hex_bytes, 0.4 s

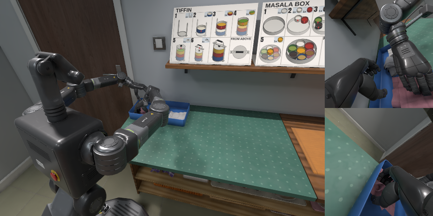R -190 707 985, 5 100 6, -96 4 26, 47, tips 15 16 124, 21 79 125, 4 77 125, -13 78 122, -27 80 109. L -177 627 1097, 29 95 -11, -95 30 4, 55, tips 15 -12 124, 21 -82 125, 4 -82 125, -12 -83 122, -28 -84 109. Base. Camera 1509, -4 55 83, 100 7 0

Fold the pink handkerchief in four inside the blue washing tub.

7FD7C48017E47F88008518008008007FF7F37FA8008008008008008008008008008008008008008008006CB800800800800800800800800800800800800800800800800800800
